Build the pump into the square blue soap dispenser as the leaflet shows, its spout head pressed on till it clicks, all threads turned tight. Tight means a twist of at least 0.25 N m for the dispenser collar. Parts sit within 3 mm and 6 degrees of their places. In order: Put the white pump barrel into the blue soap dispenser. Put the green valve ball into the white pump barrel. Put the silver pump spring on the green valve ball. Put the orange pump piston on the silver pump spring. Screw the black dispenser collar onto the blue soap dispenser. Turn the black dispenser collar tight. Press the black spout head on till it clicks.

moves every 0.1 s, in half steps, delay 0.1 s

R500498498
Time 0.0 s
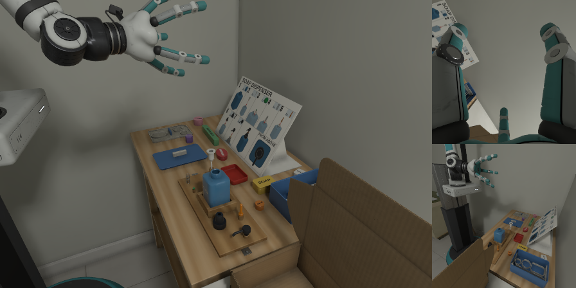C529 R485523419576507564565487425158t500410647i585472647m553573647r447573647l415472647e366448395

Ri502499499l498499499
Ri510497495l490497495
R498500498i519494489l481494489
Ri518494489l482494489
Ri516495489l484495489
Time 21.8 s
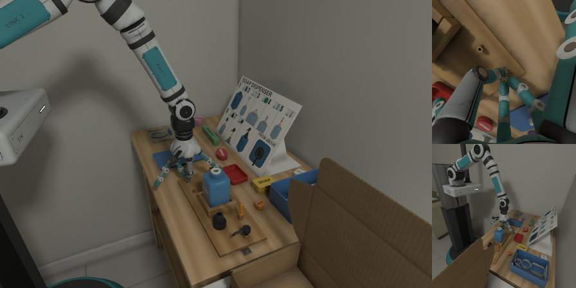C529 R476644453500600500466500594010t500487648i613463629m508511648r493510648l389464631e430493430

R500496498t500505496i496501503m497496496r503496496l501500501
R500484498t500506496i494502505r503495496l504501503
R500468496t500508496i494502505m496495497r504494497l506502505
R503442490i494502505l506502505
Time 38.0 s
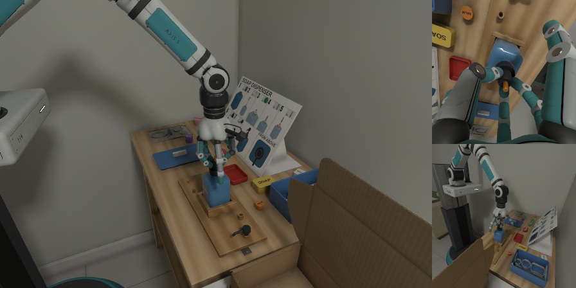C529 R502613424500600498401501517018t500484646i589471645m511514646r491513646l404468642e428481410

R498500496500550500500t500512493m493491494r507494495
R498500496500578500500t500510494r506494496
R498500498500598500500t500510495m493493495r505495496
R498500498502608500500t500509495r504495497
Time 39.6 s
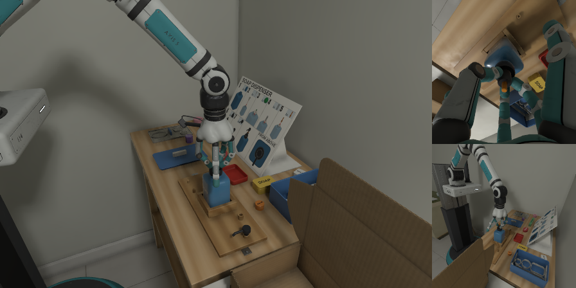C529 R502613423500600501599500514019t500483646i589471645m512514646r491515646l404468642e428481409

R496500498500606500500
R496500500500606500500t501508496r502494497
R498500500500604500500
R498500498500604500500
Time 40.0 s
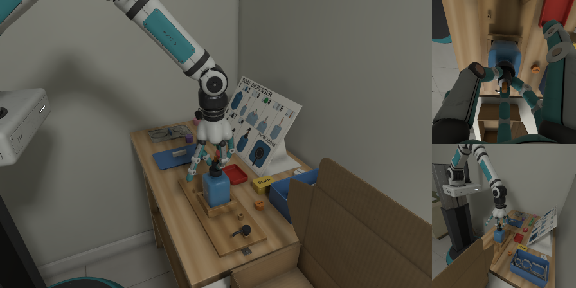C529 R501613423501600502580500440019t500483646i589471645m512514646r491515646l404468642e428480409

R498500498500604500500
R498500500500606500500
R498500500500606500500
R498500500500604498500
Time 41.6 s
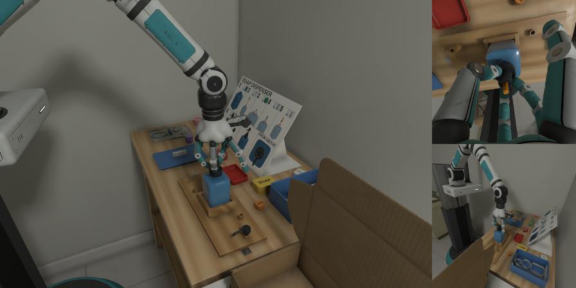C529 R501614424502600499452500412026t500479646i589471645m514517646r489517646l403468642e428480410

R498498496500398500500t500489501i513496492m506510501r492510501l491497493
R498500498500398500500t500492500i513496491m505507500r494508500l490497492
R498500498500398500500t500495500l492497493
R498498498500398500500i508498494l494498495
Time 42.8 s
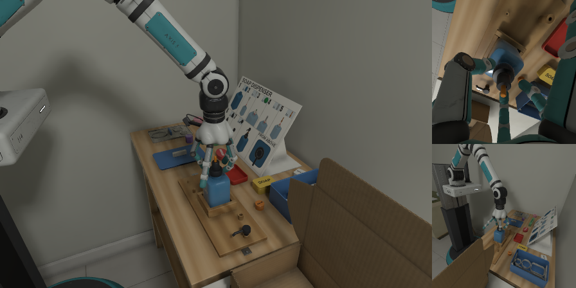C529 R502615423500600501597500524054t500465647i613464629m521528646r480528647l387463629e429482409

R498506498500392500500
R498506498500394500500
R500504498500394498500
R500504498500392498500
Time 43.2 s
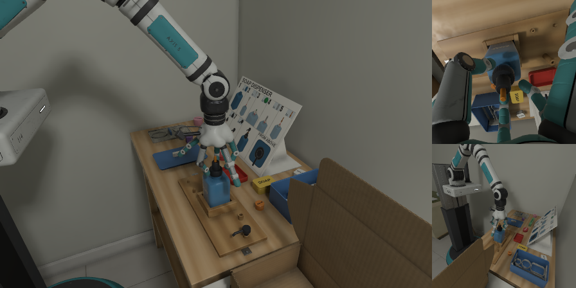C529 R501617423499600500559500581054t500465647i613464629m521528646r480528647l387463629e430483409

R498504498500392500500m499500500r500499500
R498504498500394500500t500501500
R498504498500394498500t500504499i499500501m498498499r502497499
R498504498500392498500t500503500i500499500m498498500r502498500
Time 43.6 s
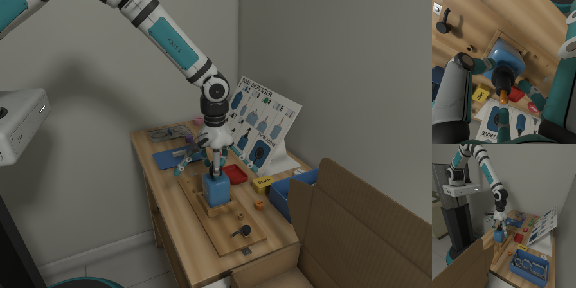C529 R502618423500600500474500597053t500466646i613464629m520528646r480528646l387463629e430484410

R498502498500392500500t500502499i500500501r501498499
R498502498500394500500t500500501i501500500m500500501r500500501
R498500498500394500500t500501500m500499500r500499500
R498500498500402500500t500499501r500500501
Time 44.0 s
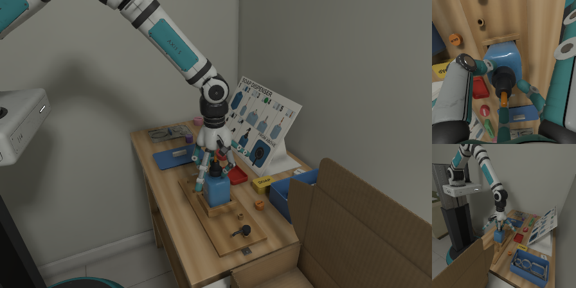C529 R502619423500600500413500549048t500468646i613463629m519526647r481526646l387463629e431484410

R500498498500420500500t500503500m498496500r502497500
R498498496500446500500t500505500m497496500r503496500
R498498496500474500500t500505500m497496500r503496500
Rt500505500m497496500r503496500
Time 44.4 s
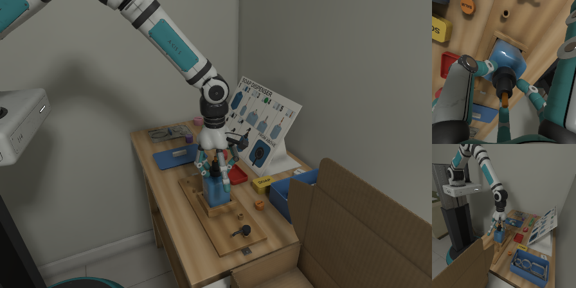C529 R501619423500600499400500500041t500472647i613463629m517523647r483523647l387463629e431484410

Rt500499500m497496500r503496500
Rt500501499m499499499r501499499
R498498498502512500500t500505498i498500501m498497498r502497498
R500500500502534500500t500509496i494502505m497496497r504495497l503501503
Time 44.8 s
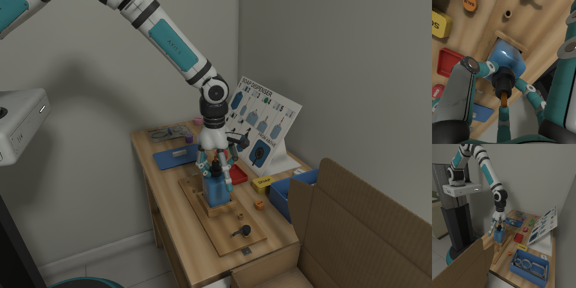C529 R501619423500600500400500499038t500472647i613463629m516521647r484521647l387463629e431484410

R500498498500562500500t500510496i494502505m495494497r504494497l507503506
R498498498500586500500i494502505r504493497l507503506
R498498498500602500500i494502505l506502505
R498498498500606500500i494502505l506502505
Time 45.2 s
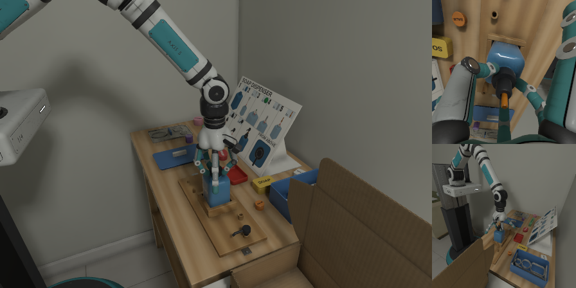C529 R502619423500600500412500548036t500474646i606466635m516521646r485521646l394466635e431484410

R498498498500608500500i494502504l506502504
R498498498500608500500i494502504l506502504
R498498498500608500500i493502504
R498498498500608500500i493502504l505501503
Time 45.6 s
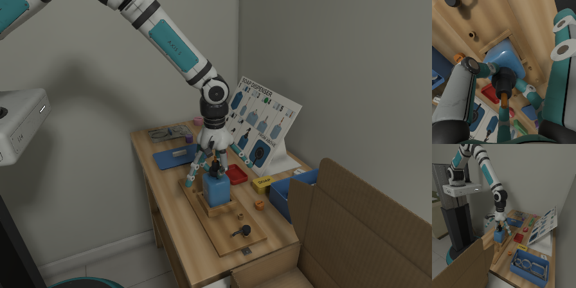C529 R502619423500600500473500596036t500474646i599468640m516521646r485521646l401468640e431484410

R498498498500608500500i493502504l505501503
R498498498500606500500i494502503
R498498498500606500500
R498498498500608500500
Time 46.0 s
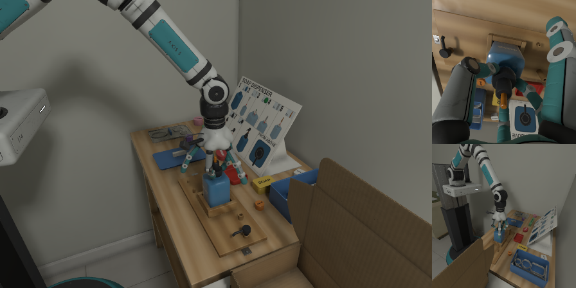C529 R502620423500600500550500587036t500474646i591470644m516521646r485521646l405469643e431484410

R498498498500608500500
R498498498500608500500
R498498498500608500500
R498498498500608500500m494494497r503493497l501501501
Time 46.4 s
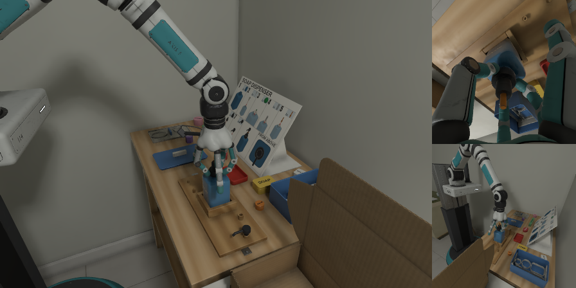C529 R502620423500600500597500524036t500474646i590471645m516521646r485521646l406469643e431484410

R498498498500608500500
R498498498500608500500
R498498498500606500500l499500499
R498498498500606500500
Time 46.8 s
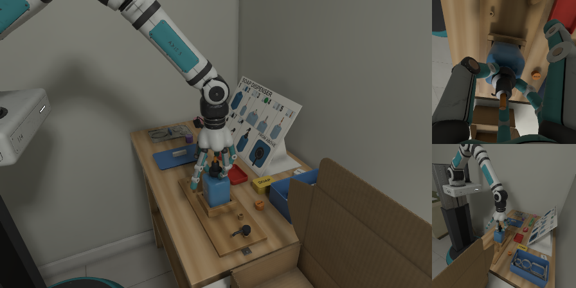C529 R502620423500600500590500456036t500474646i590471645m515521646r485521646l406470644e431484410

R498498498500608498500
R498498498500608498500l502500501
R498498498500608500500
R498498498502608500500
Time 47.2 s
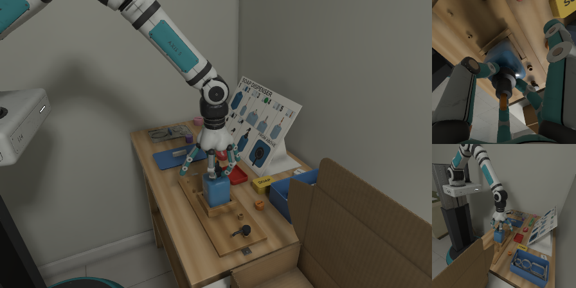C529 R502620423500600499522499402036t500474646i590471645m515521647r485521646l406470643e431484410

R498498498502608500500
R498498498500608500500
R498498500500606500500
R498498500500602500500t500506498m497496498r503495498
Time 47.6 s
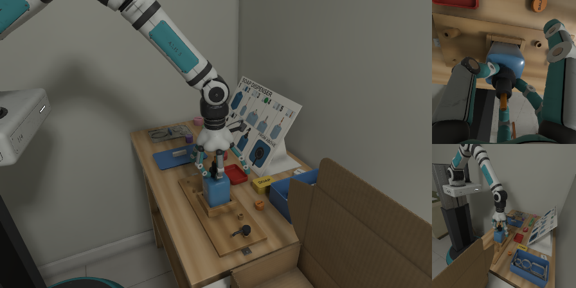C529 R502620423500600500454500411036t500474646i590471645m515521646r485521646l408470644e431484410

R498498498500586500500t500502499m499499499r501499499
R498498498500558500500t500499500m500501500r500501500
R498498498500508500500m500501500
R498498498500460500500t500499500m500501500r499500500
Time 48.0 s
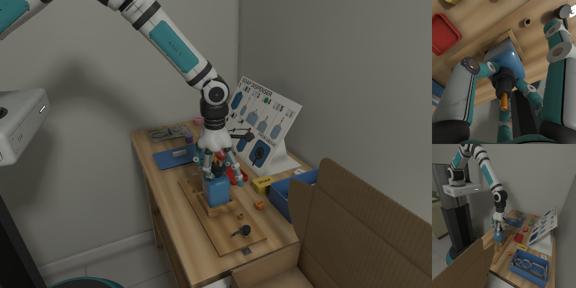C529 R502620423500600500411500455039t500472647i590471645m516522647r485522647l408470644e431484410

R498498498500424500500r499501500
R498498498500402500500t500497500m502502500r498503500
R498498498500394500500t500492500i509497495m504506500r496506500l492498495
R500498498500394500500t500494500i513496492m504505500r496505500l488496492
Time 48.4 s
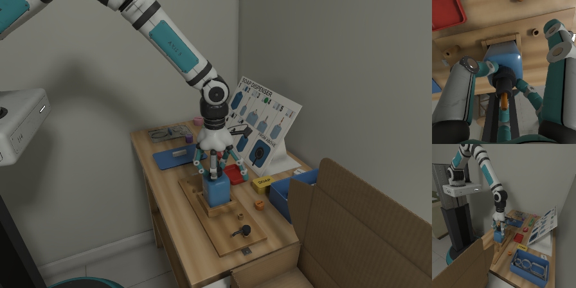C529 R501620423500600500451500413043t500470647i590471644m517523647r483524647l408470644e431484410

R500498498500394500500i513496492m503504500l484495489
R498500498502392500500i511496492l488496491
R498498498502392500500i508497494l492497493
R498498498500394500500i507498495l496499496
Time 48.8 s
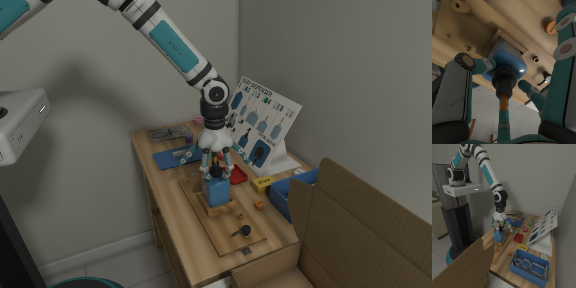C529 R501620423500600500528500404054t500465647i605466635m520528647r480528647l391464633e431484410

R498498498500394500500i505499496
R498498500500392500500i504499497
R500498498500392500500
R500498498500394500500
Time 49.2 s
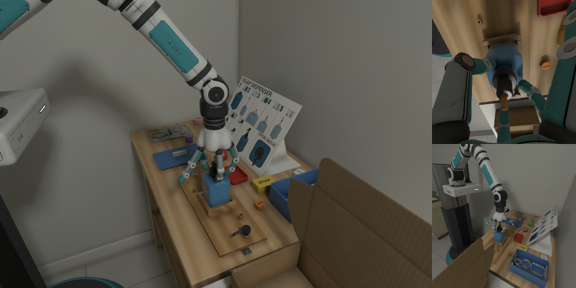C529 R501620423500600500588500453054t500465647i612464630m520528647r480528647l392465633e431484410

R498498498500394500500
R498498498500392500500
R498498498500392500500
R498498498500394500500
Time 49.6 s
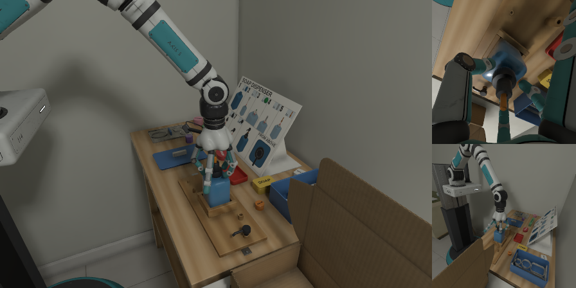C529 R502620423500600500595500530054t500465647i613463629m520528647r480528647l392465633e431484410

R498498498500394500500
R500498498500392500500
R500498498500392500500
R498498498500394500500
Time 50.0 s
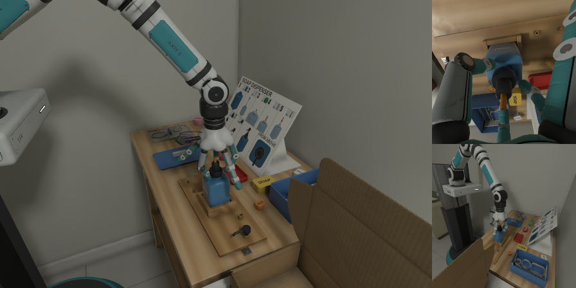C529 R502620423500600500545500589054t500465647i613463629m520528647r480528647l392465633e431484410

R498498498500394500500t500502500m499498500r501498500l496498496
R498498498500394500500t500502499m499498499r501498499
R498500498500392500500t500501500m499499500r501499500
R498500498500392500500t500501500m499499500
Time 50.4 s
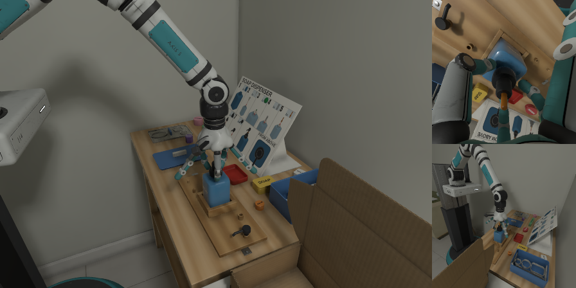C529 R502620423500600500478500598051t500466647i613463629m520527647r480527646l391464632e431484410

R498498498500394500500t500504499i499500501m498497499r502497499l498500498
R498496498500394500500t500502500i500500499m499499500r501499500l497500497
R498498498500394500500t500502499i499500500m499498499r502498499l498500498
R498498498500410500500t500500501i501500499m500499501r501499501l496499496
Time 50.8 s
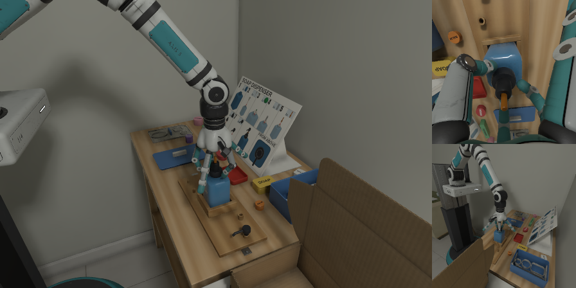C529 R501620423500600500410500544046t500469646i611464631m518525646r482525646l391465633e431484410

R500498500500432500500t500504501m498497501r502497501
R500498500500460500500
R498498498t500505500m497496500r503496500
Rt500506500m496495500r503495500
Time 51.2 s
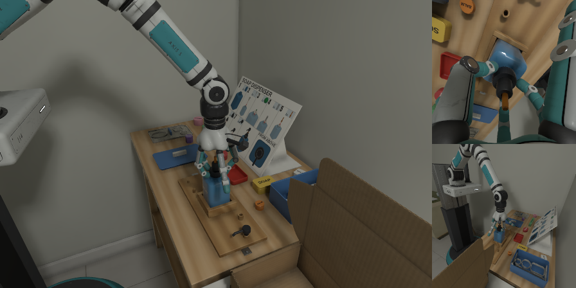C529 R502620423500600499400500502040t500472647i611464631m517523647r483523647l391465633e431485410

Rt500501500r503495500
Rt500503498m498498498r502498498
R498500498500518500500t500507496i500500499m497496497r503496497l498499498
R498500498500544500500t500511495i497501503m496494496r505494496l501500501
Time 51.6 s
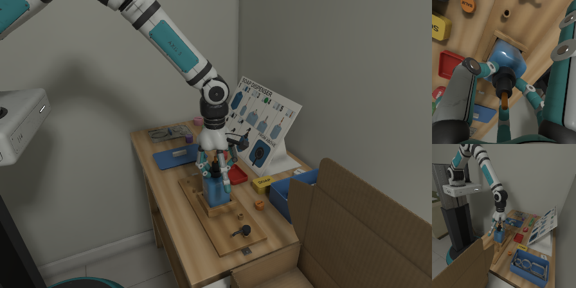C529 R501620423500600500400500504037t500473647i611464631m516521647r485521647l391465633e431485410

R498498498500572500500i494502505m495494496l505501504
R498498498500594498500i494502505m495494497r504493497l506502505
R498498498500604498500i494502504l506502504
R498498498502608500500i495501503l504502503
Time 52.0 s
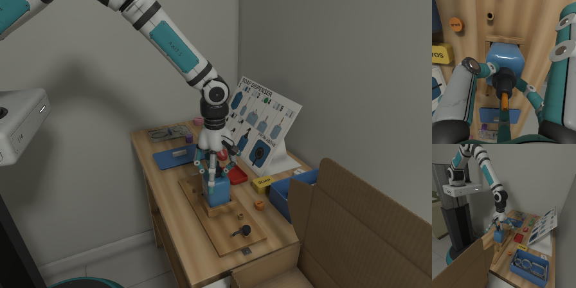C529 R502620423500600499418501557036t500474647i604466637m516520646r485521647l396466637e431484410

R498498498502608500500i496501503l504501503
R498498498500608500500i494502504l506502504
R498498498500608500500i495502503l504501502
R498498498500608500500i499501501r504492496l501500500
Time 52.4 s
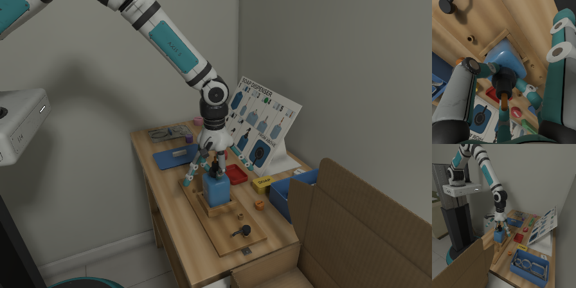C529 R502620423500600500484500599036t500474647i598468641m516521647r485521647l402468641e431484410

R498498498500608500500i499500501l502501501
R498498498500606500500l504501502
R498498498500606500500i502499499
R498498498500608500500l504501502
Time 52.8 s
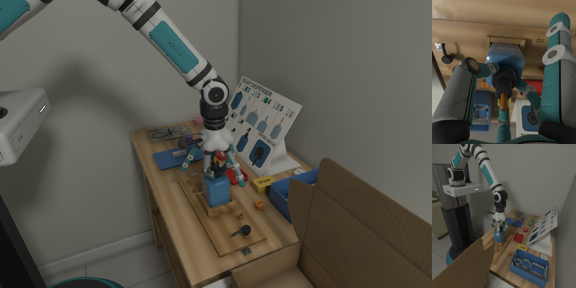C529 R502620423500600500559500581036t500474647i596469642m516521647r485521647l406469643e431485410

R498498498500608500500m494494497l504501502
R498498498500608500500
R498498498500608500500
R498498498500608500500
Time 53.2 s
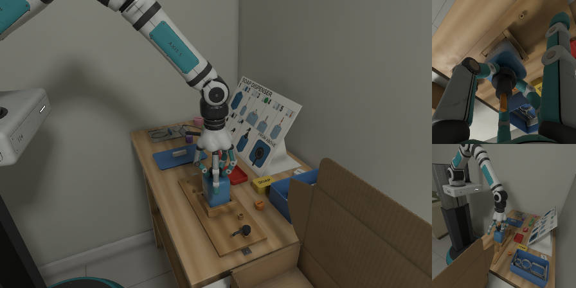C529 R502620423500600499599500514036t500474647i597468642m515521647r485521647l409470645e431485410

R498498498500608498500
R498498498500606498500
R498498498502606500500
R498498498502608500500
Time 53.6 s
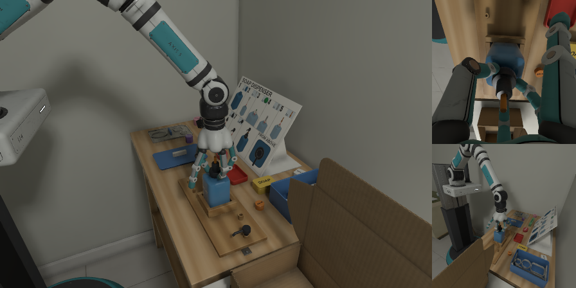C529 R502621423500600499579500439036t500474647i597468642m516521647r485521647l410470645e431485410

R498498498500608500500
R498498498500608500500
R498498498500608500500
R498498498500608500500
